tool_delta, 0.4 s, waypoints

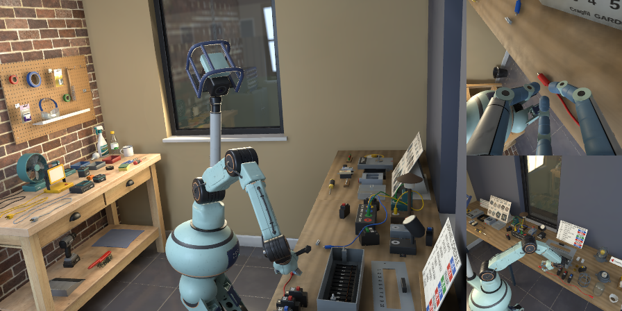R 134 861 1498, 22 70 68, -22 71 -66, 17, tips 0 -17 147, 14 8 147, -15 9 146. Base. Camera 908, -3 26 97, 100 10 0

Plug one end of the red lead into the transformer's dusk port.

R499508538500501501501t500500500i500500500m500500500 B500500500
